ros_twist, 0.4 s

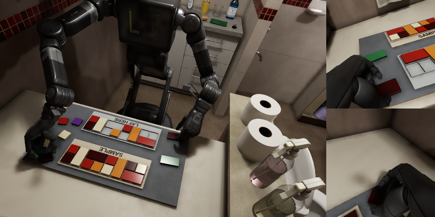R 716 -170 849, 33 26 -91, 62 -79 0, 26, tips 15 18 125, 15 75 126, 6 44 74, -9 40 66, -22 39 60. L 471 288 848, 3 -42 -91, -100 -6 0, 26, tips 15 -19 124, 15 -76 125, 6 -44 74, -10 -41 66, -21 -39 60. Base. Camera 985 270 1515, -69 -8 -72, -23 97 11

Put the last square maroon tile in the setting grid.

right_twist: {linear: {x: 0.001, y: -0.001, z: -0.027}, angular: {x: 0.00, y: 0.00, z: -0.01}}
right_gripper: {position: 0.027}
right_thumb: {thumb_x: 0.000, thumb_y: 0.000, thumb_z: 0.000}
right_index: {index_x: 0.000, index_y: 0.000, index_z: 0.000}
right_middle: {middle_x: 0.000, middle_y: 0.000, middle_z: 0.000}
right_ring: {ring_x: 0.000, ring_y: 0.000, ring_z: 0.000}
right_little: {little_x: 0.000, little_y: 0.000, little_z: 0.000}
left_twist: {linear: {x: -0.001, y: 0.001, z: -0.001}, angular: {x: 0.00, y: 0.00, z: 0.00}}
left_gripper: {position: 0.026}
left_thumb: {thumb_x: 0.000, thumb_y: 0.000, thumb_z: 0.000}
left_index: {index_x: 0.000, index_y: 0.000, index_z: 0.000}
left_middle: {middle_x: 0.000, middle_y: 0.000, middle_z: 0.000}
left_ring: {ring_x: 0.000, ring_y: 0.000, ring_z: 0.000}
left_little: {little_x: 0.000, little_y: 0.000, little_z: 0.000}
cmd_vel: {linear: {x: 0.000, y: 0.000}, angular: {z: 0.000}}
